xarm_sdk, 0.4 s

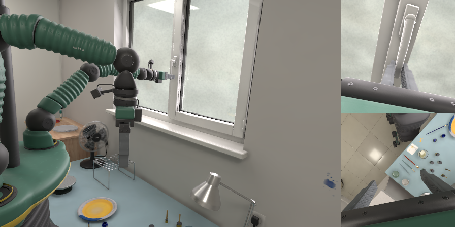R 411 -195 619, 0 1 -100, 0 100 1, 110. L 707 662 816, 81 58 -5, 58 -81 3, 17. Base. Camera 414 -809 868, 20 96 -20, 98 -19 6
right.set_servo_cartesian([411.2, -195.3, 619.3, 179.5, -0.1, -180.0])
right.set_gripper_position(850)
left.set_servo_cartesian([706.9, 662.4, 816.2, 146.9, -86.6, 68.7])
left.set_gripper_position(128)
base.move(0.0, 0.0, 0.0)

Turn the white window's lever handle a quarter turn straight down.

right.set_servo_cartesian([410.5, -186.3, 620.5, 179.9, -0.1, -180.0])
left.set_servo_cartesian([703.4, 681.9, 815.7, 169.1, -87.2, 48.6])
left.set_gripper_position(390)
base.move(0.1, 0.1, 0.0)
